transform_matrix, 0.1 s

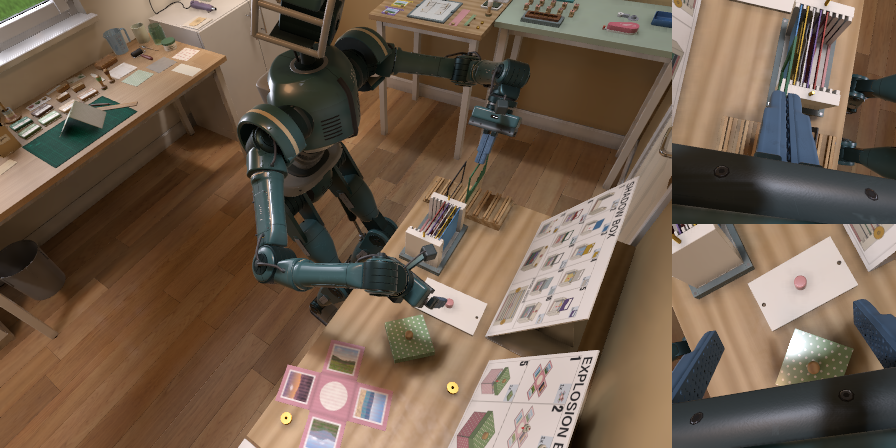R 529 -302 193, 14 56 -82, 97 -24 -1, 110. L 500 66 261, 1 -58 -81, -100 -1 0, 1. Base. Camera 729 -748 1011, -44 46 -77, 81 58 -12
right matrix: 0.203 0.970 0.135 0.529 0.794 -0.244 0.557 -0.302 0.573 -0.005 -0.820 0.193; gripper: 0.110
left matrix: 0.006 -1.000 0.005 0.500 -0.814 -0.008 -0.581 0.066 0.581 -0.001 -0.814 0.261; gripper: 0.001
base: 0.000 0.000 0.000

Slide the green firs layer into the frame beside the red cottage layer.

right matrix: 0.203 0.970 0.136 0.530 0.794 -0.244 0.557 -0.302 0.573 -0.005 -0.820 0.193
left matrix: 0.007 -1.000 0.005 0.474 -0.823 -0.008 -0.568 0.019 0.568 0.000 -0.823 0.257; gripper: 0.000
